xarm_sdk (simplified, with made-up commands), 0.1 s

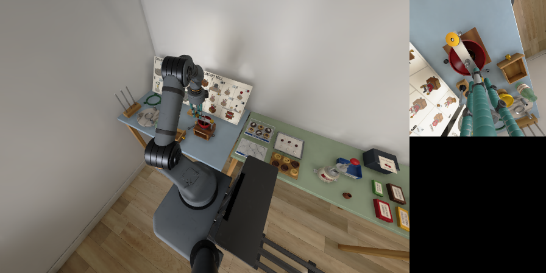R 325 -437 159, 0 0 -100, -24 97 0, 32. Camera -26 106 846, 27 -49 -83, -88 -48 0
arm.set_servo_cartesian([325.3, -437.1, 158.8, -179.8, -0.1, -165.9])
arm.set_gripper_position(214)

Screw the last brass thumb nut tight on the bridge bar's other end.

arm.set_servo_cartesian([325.0, -437.1, 159.0, -179.8, -0.1, -136.9])
